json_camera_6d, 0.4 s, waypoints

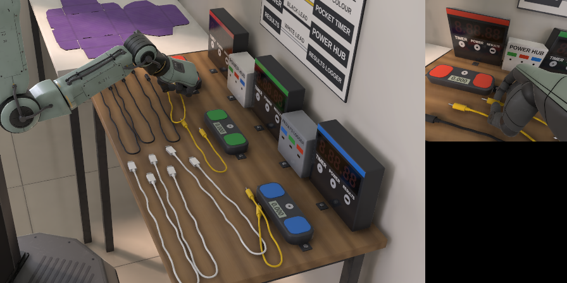R -103 -152 1786, -14 50 86, 97 -11 22, 0, tips 22 41 129, 25 65 131, 8 53 77, -14 51 69. Base. Camera 1702, 4 -82 -57
{"arm": {"position": [-0.103, -0.152, 1.786], "rotation": [-0.208, -0.861, 0.464, 0.968, -0.114, 0.222], "gripper": 0.000, "thumb": [0.022, 0.041, 0.129], "index": [0.025, 0.065, 0.131], "middle": [0.008, 0.053, 0.077], "ring": [-0.014, 0.051, 0.069]}, "base": [0.000, 0.000, 0.000]}

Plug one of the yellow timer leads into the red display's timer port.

{"arm": {"position": [-0.096, -0.196, 1.799], "rotation": [0.049, -0.859, 0.509, 0.997, 0.072, 0.027], "gripper": 0.000, "thumb": [0.025, 0.061, 0.117], "index": [0.029, 0.048, 0.119], "middle": [0.008, 0.053, 0.076], "ring": [-0.014, 0.052, 0.068]}, "base": [0.000, 0.000, 0.000]}
